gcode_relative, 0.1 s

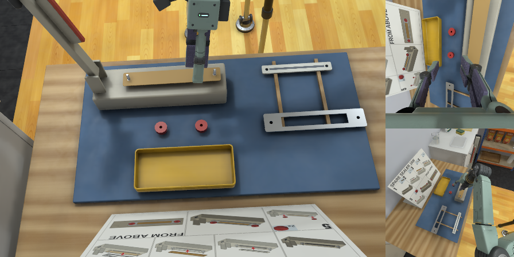R 701 -217 964, 42 -18 -89, -89 9 -45, 48. Camera 1113 -260 1580, -42 2 -91, 16 98 -6

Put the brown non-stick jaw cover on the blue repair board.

G91 G1 X-9.8 Y-19.2 Z-2.8 A2.1 B4.9 C-0.3 S48.0
